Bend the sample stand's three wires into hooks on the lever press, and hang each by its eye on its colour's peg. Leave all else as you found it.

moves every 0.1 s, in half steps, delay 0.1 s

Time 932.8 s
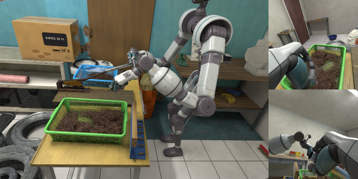C532 R516632548515549414467420449024t521536653i530580654m506581654e599672665 L485644474468594515573514566000t524456633i528432635m509446581e622652456

L406518567492524504500
L405522566493522503500
L404526563493520503500
Rt501504499 L404532563492520504500
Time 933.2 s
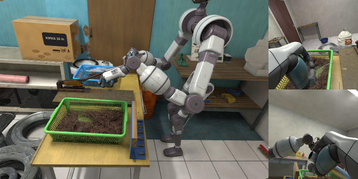C532 R516632548515549414467420449024t521536653i530580654m506581654e599672665 L466647487470594514583519553000t524456633i528433635m509446581e607652461

L403536557494520505500
L405542554495518504500
Rt501504500 L405544551498518503500e434492537
Rt501504500 L404546549498518503500e435488538
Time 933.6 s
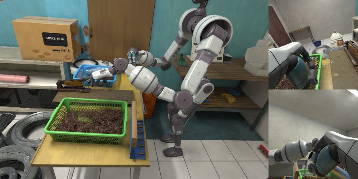C532 R516632548515549414467420449024t521536653i530580654m506581654e599672665 L447655498470594514589522541000t524456633i528433635m509446581e592651470

L404550546498516503500e435486543
L405550547498516503500e434484547
L405554547498516503500e433482549
L408556544498514503500
